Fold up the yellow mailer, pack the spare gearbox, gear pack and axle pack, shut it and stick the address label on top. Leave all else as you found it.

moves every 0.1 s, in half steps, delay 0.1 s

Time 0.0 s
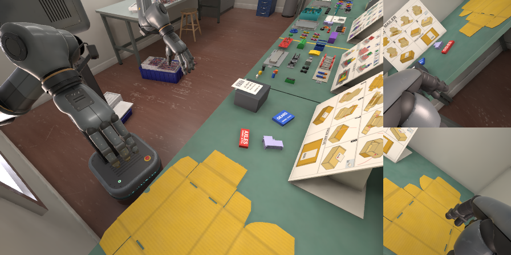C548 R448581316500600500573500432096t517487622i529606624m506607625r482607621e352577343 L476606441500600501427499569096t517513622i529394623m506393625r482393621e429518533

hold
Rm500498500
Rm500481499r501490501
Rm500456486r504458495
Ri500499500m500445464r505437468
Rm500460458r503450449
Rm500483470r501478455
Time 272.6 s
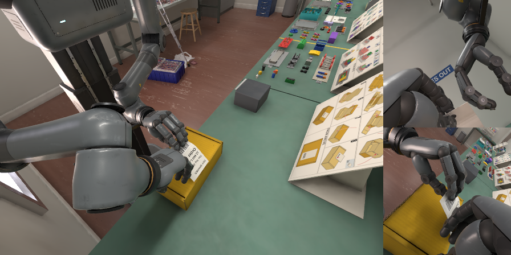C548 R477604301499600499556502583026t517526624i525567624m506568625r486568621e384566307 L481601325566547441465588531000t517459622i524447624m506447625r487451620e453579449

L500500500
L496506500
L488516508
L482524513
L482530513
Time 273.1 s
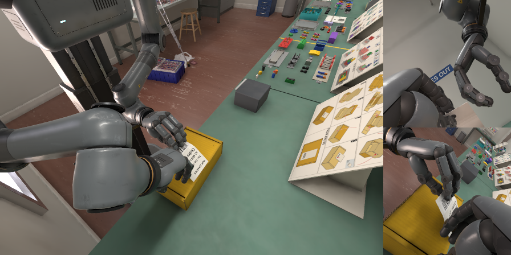C548 R477604301499600499556502583026t517526624i525567624m506568625r486568621e384566307 L479603326565547441465588531000t517459622i524447624m506447625r487451620e453579450

R510506516 L486532510
R529516547 L486534508
R542526569 L488532508
R544532573e529518531 L488532510
R532536559 L490526510
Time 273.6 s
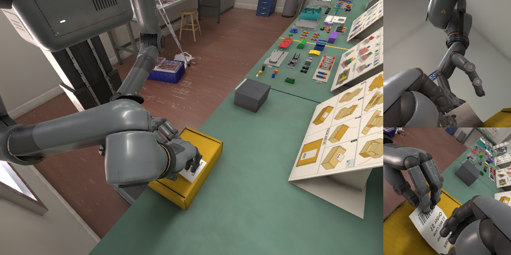C548 R483608311498600498556502583026t517526624i525567624m506568625r486568621e388568309 L475612329566547441465588531000t517459622i524447624m506447625r487451620e452579449

R517540532 L494514504
R504542512 L498504500
R498542504
R498534500
Ri500502501 L500498500
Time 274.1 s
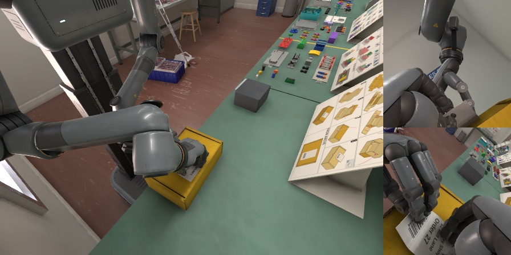C548 R487617318500600499556501583024t517525624i525565623m506566624r486568621e391571314 L474615330566547441465588531000t517460622i524447624m506448624r487451620e452579448

R494522498i500503502
Rt500501499m500502500
Ri500504502
Rt500502499i500505502 L500496498t501494498i500505498m500502498
L500492498t500499500i500501500m500501500
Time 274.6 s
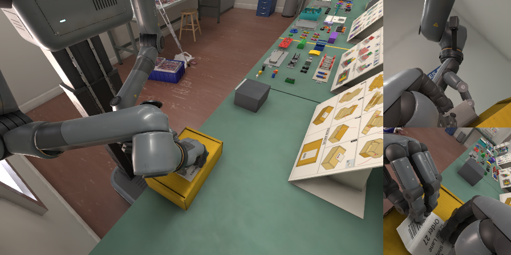C548 R487617319500600499556501583024t517526623i525564624m506567624r486568621e391571315 L474615330566547441465588531000t517460623i524447624m506448624r487451620e452579448

Ri501506503m500501501 L502490498t500501500i500499500m500499500r500499500
Ri501507503 L502492496t500500499i500498500m500498500r500498500
Rt500501500i501508502 L502492496t500499499i500497500m500496500r500497500
L502490496t501499499i500496500m500496500r500497500
Rt500500501i501509502m500501501 L502490498t501504499i501491500m500490501r499492500
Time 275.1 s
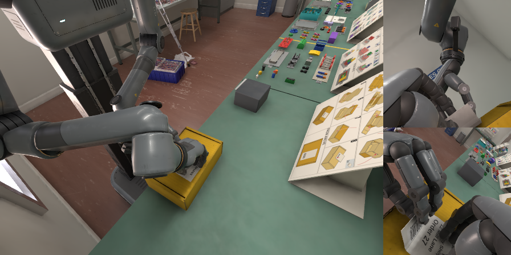C548 R487617319500600500556500583023t517527623i525564624m506568624r486568621e391571315 L474613329566547441465588531005t516467624i524445624m506445624r487448620e452579448

R496522498i501509502 L500492498t501506499i501491501m500490501r499491500
Ri501510502 Lt501505499r499490501
Li500497500m500497500r499492501
Rt500498500i501511501 L500500500
L496500502
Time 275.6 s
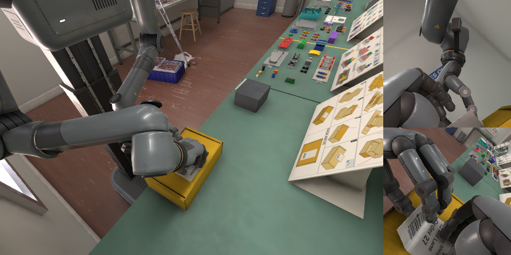C548 R487617318500600499555501583023t517527624i525565625m506568624r486568621e391571314 L474612329566547441465589531025t517477623i525435625m506435625r486435621e452579448

L492498506t501497499
Ri501510502 L488498508e500498506
Rt500498501 L486498508t500493499e500498506
L484498510t500492499e494498510
L482496511t501491499e492498512
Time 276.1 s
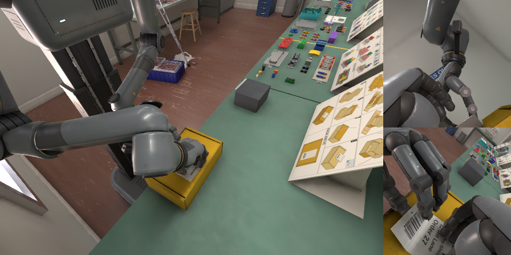C548 R487617319500600499555501583024t517527623i525568625m506568624r486568621e391571315 L473612330566546441465589531027t517479624i525435624m506435625r486434621e452579449

Rt500497501 L480496511t501490498e492498512
L480496511t501490498e490498512
Rt498497500 L478494511502500502500e490498514
Rt497496500i501507501 L472492515t502490497
Rm500501502 L468492517t502490497
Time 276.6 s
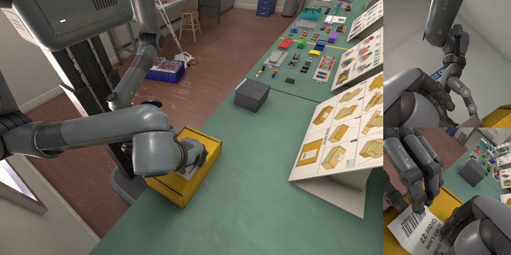C548 R487617319499600500555501583026t519526624i526571625m506567624r486568621e391571314 L470612332566546441465589531024t516476624i525435624m506435625r486434621e451578450

Rt497497500i500504501 L474494515t501496499
Lt500502501
Ri500503501 Lt499504502
Rt498499500i500503501m500502501
Rt498500500i500502501
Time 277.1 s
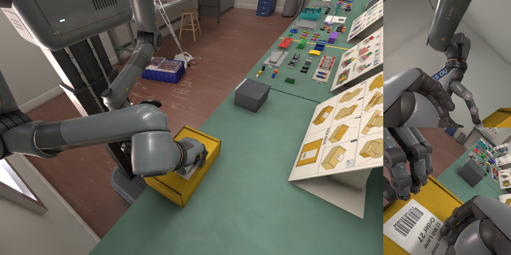C548 R487617319500600499555500583028t516524624i526571625m506567625r486568621e391571315 L465611335566547441465588531020t517472624i525435624m506435625r486434621e449578453

Rt499500500m500503501 L502502498
Ri500501500
Rt500501500i500500501 L504504496
Ri500499500m500503501
L506502496
Rt501502500i500498500
Rm500503501
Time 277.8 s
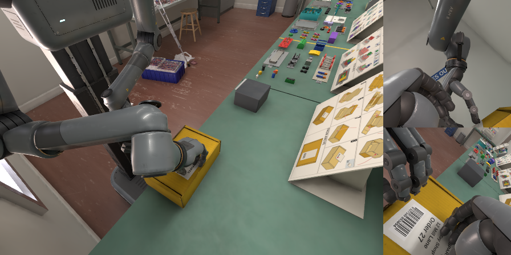C548 R487617319500600500555500583028t516525624i526571625m506567625r486568621e391571315 L465611335566547441465588531020t517472624i525435624m506435625r486434621e449578453

Ri500497500 L504500500t500502500i500498500m500498500r500498500
L511484528t500507500i501492500m500493500r499493500
R496522494t502503500i500496500 L522468559t500513500i501487500m500487500r499488500
R494504498i500495499m500503501 L536462573t500516500i502484500m500484500r499487501e524474581
R488482506498502502500i499494499 L548462571t500514500i501487500m500486500r499486500e532468579
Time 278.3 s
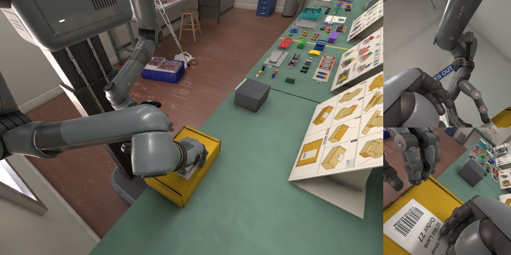C548 R487617319500600500555500583028t516525624i526571625m506568625r486568621e391571315 L468608342566547441465588531034t516479624i526427625m506428625r485427621e450576461

R465476525t501500500i500497499 L552462569i501492500e532462573
R435484544t500499500i500501500m500499500 L548462569e530458569
R431502546m500498499 L544462571e530454567
R447516537t499499500m500498499 L544462567e530450561
R473528519500500502500 L533478541
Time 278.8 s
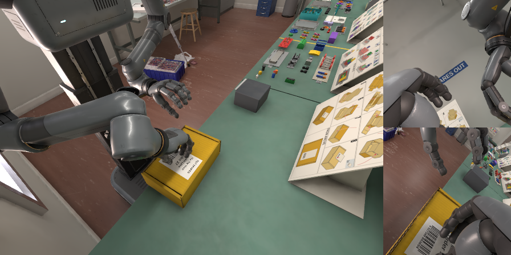C548 R474615328500600499556501583025t517526624i525567625m506569625r486568621e376573320 L482596364565548441464588532062t516492624i527414625m506414625r484414621e460562485

R492534506m500499500 L514494512
R498524500
hold
hold
Ri500502501
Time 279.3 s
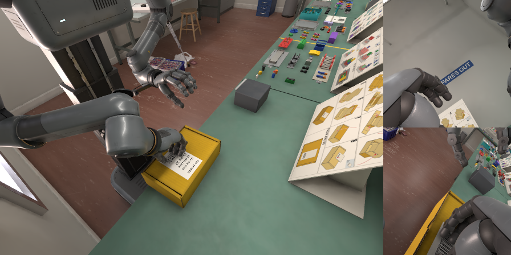C548 R472618330500600498556501583025t517526624i525566624m506567624r486568621e374573321 L485594367566547441465588531062t516492624i527414625m506414625r484413621e461560487

Rm500501501
Rt500501500
hold
Ri500503501
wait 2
R500472494t500496500i501509500m500507501r500505500
R502430486500502502500t500489500i502516500m500514501r499511500e508496488
R513408466t500484500i502516500m500516500r499515500e521492479
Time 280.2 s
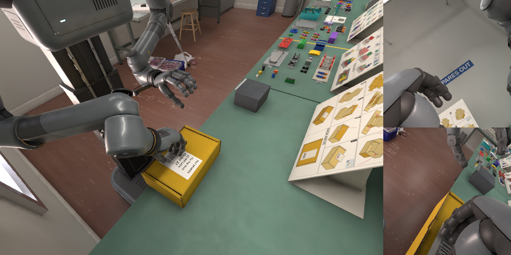C548 R471616329499600499556502583028t517525624i526570625m506569625r485569621e374573320 L485594367566547441465588531062t516492624i527414625m506414625r484413621e461560487

R517414448502504500500t500486500i501512500m500513499r499513500e533488467 L500500500
R522418439502504500500i501505500m500507499r499508500e537484461
R524426439502504500500m500502500e537484463
R515456462
R504486488
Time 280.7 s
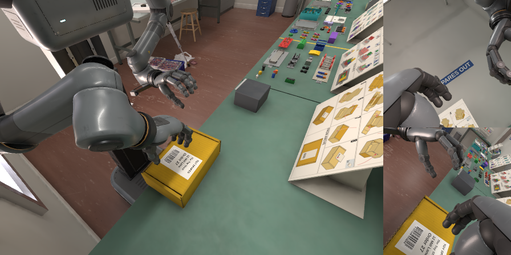C548 R476593316500600500559500581062t517508624i527586625m506586625r484586621e383569312 L485594367566547441464588531062t516492624i527414625m506414625r484413621e461560487

hold
hold
hold
hold
R500502498
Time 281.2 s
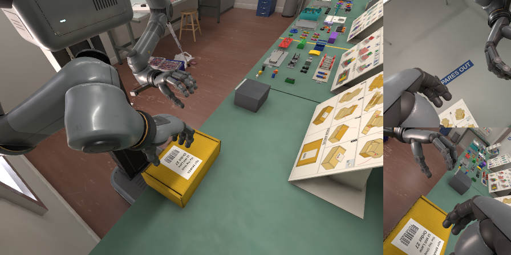C548 R477591314500600500559500580062t517508624i527586625m506586625r484586621e384569311 L485594367566547441465588531062t516492624i527414625m506414625r484413621e461560487

hold
R500502500
hold
hold
R500500500
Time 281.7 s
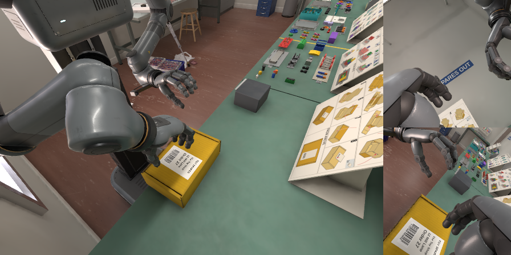C548 R477591314500600500559500580062t517508624i527586625m506586625r484586621e384569311 L485594367566547441464588531062t516492624i527414625m506414625r484413621e461560487

hold
hold
hold
hold
hold
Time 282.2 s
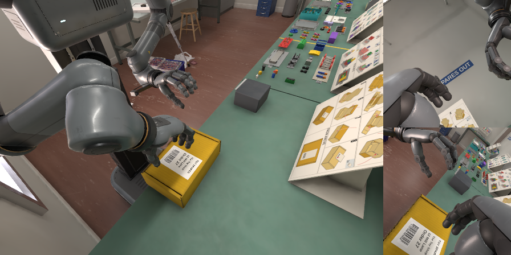C548 R477591314500600500559500580062t517508624i527586625m506586625r484586621e384569311 L485594367566547441464588531062t516492624i527414625m506414625r484413621e461560487

done
